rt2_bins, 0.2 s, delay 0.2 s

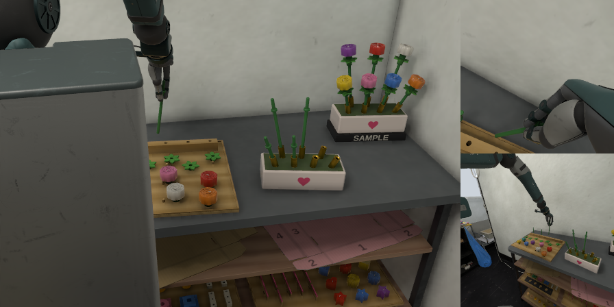R 706 -224 169, 0 0 -100, 94 -35 0, 0, tips 16 38 125, 24 50 126, 7 54 126. Base. Camera -433 -96 669, 83 -23 -51, -26 -97 2

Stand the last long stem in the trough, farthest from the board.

0 114 93 135 133 129 110 255 128 128 128 128 128 128 128 128 128 128 128 128
